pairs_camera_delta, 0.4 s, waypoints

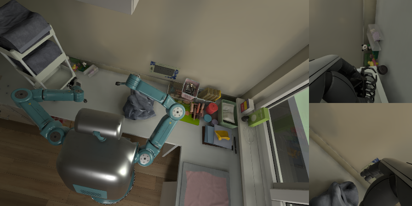R -135 -114 1016, -15 46 88, 19 -86 48, 96, tips 15 -12 123, 21 106 124, 4 106 125. L -627 -136 1161, -82 2 58, -22 92 -33, 21, tips 15 -26 124, 22 -62 126, 4 -63 125. Camera 1928, 15 -46 -88

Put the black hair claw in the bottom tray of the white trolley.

R: position x=+0 y=+0 z=+0 | L: position x=-83 y=-32 z=+6 rotation rx=+0.5 ry=-1.1 rz=-1.4 grip=-15 thumb thumb_x=+1 thumb_y=-9 thumb_z=-2 index index_x=-1 index_y=+7 index_z=-2 middle middle_x=+0 middle_y=+2 middle_z=-1
